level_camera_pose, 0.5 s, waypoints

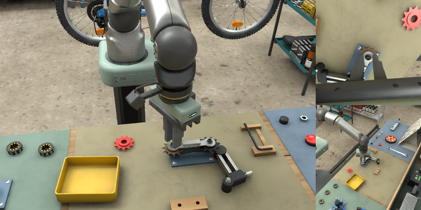R 29 488 502, 0 100 0, -60 0 80, 16. Base. Camera 1426, -1 62 79, 100 1 0
R507622375500600500440500580016 B500500500

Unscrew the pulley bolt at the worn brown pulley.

R507622375500600500551500586016 B500501500
